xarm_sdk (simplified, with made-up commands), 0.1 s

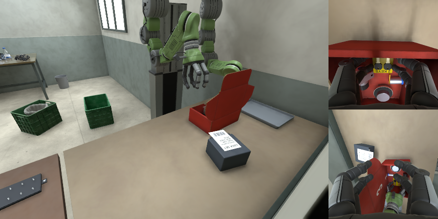R 463 -200 250, 34 -1 -94, -94 5 -34, 50, tips 19 -33 146, 18 33 146, -18 33 146, -18 -33 146. L 457 48 32, 1 4 -100, 100 6 1, 42, tips 19 29 146, 18 -29 146, -18 -31 147, -18 29 147. Base. Camera 940 -636 488, -75 44 -50, 50 87 1
right.set_servo_cartesian([463.1, -200.4, 250.3, -159.9, 0.3, -93.1])
right.set_gripper_position(339)
right.move_thumb(18.6, -33.3, 146.2)
right.move_index(18.4, 33.0, 146.4)
right.move_middle(-18.4, 32.9, 146.3)
right.move_ring(-18.4, -33.3, 146.3)
left.set_servo_cartesian([456.5, 47.5, 32.5, 179.5, -2.0, 93.3])
left.set_gripper_position(280)
left.move_thumb(18.5, 28.6, 146.4)
left.move_index(18.4, -28.9, 146.2)
left.move_middle(-18.4, -31.0, 147.5)
left.move_ring(-18.4, 29.0, 146.6)
base.move(0.0, 0.0, 0.0)

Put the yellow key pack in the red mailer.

right.set_servo_cartesian([463.0, -200.3, 250.4, -159.9, 0.2, -93.1])
right.set_gripper_position(341)
right.move_thumb(18.6, -33.4, 146.2)
right.move_index(18.4, 32.6, 146.2)
right.move_middle(-18.4, 32.6, 146.4)
right.move_ring(-18.4, -33.6, 146.0)
left.set_servo_cartesian([457.6, 47.1, 62.8, 179.5, -2.1, 93.2])
left.set_gripper_position(283)
left.move_thumb(18.5, 28.9, 146.5)
left.move_index(18.4, -29.2, 146.2)
left.move_middle(-18.4, -29.7, 146.9)
left.move_ring(-18.4, 28.6, 146.4)
base.move(0.0, -0.1, 0.0)
